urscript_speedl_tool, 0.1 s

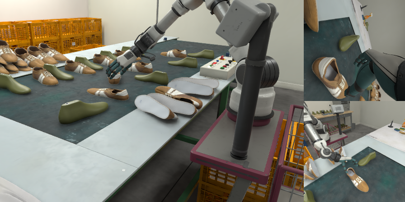R -166 366 1303, -53 80 27, -50 -3 -87, 79, tips 15 0 125, 21 94 125, 4 94 125, -12 94 121. Camera 477, 1 36 93, 100 -4 0

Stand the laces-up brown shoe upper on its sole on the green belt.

speedl(in_tool([-0.005, 0.003, -0.095, 0.00, 0.00, 0.00]), a=5)
rq_move(44)
set_thumb([0.000, 0.000, 0.000])
set_index([0.000, 0.000, 0.000])
set_middle([0.000, 0.000, 0.000])
set_ring([0.000, 0.000, 0.000])
